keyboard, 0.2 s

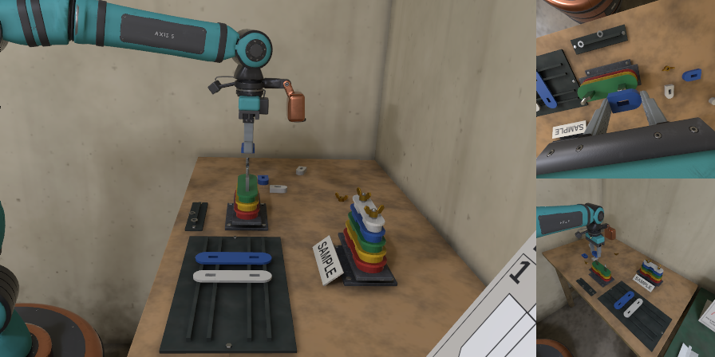R -38 293 1087, 0 100 0, -3 0 100, 51. Camera 465, 1 33 94, 100 -3 0

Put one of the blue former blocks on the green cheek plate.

> f3 x11
